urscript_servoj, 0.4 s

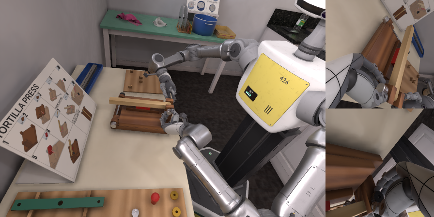R joints 2 64 -17 104 -56 80 -40, 416 -250 104, 27 96 -4, -69 16 -70, 22, tips 15 31 133, 25 69 135, 7 70 135, -11 46 60. L joints 42 32 -55 107 -112 42 -70, 449 -148 106, -33 -94 -9, -66 16 73, 17, tips 16 -34 134, 26 -67 134, 7 -67 135, -12 -47 60. Torso joints 684. Base. Camera 751 352 663, -34 -65 -68, -93 33 15
servoj([0.0349, 1.1115, -0.2902, 1.8159, -0.9738, 1.4004, -0.6901]) # right
rq_move(202) # right
set_thumb([0.015, 0.031, 0.133]) # right
set_index([0.025, 0.069, 0.135]) # right
set_middle([0.007, 0.070, 0.135]) # right
set_ring([-0.011, 0.046, 0.060]) # right
servoj([0.7293, 0.5523, -0.9569, 1.8665, -1.9548, 0.7339, -1.2141]) # left
rq_move(214) # left
set_thumb([0.016, -0.034, 0.134]) # left
set_index([0.026, -0.067, 0.134]) # left
set_middle([0.007, -0.067, 0.135]) # left
set_ring([-0.012, -0.047, 0.060]) # left
set_torso([0.684])
set_base([0.000, 0.000, 0.0000])

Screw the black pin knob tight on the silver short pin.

servoj([0.1074, 1.0634, -0.4026, 1.6809, -0.7826, 1.5425, -0.5271]) # right
rq_move(200) # right
set_thumb([0.015, 0.030, 0.134]) # right
set_middle([0.007, 0.070, 0.134]) # right
servoj([0.6387, 0.5641, -0.9597, 1.9048, -2.1463, 0.5059, -1.3651]) # left
rq_move(252) # left
set_thumb([0.012, -0.057, 0.126]) # left
set_index([0.024, -0.058, 0.132]) # left
set_middle([0.007, -0.057, 0.130]) # left
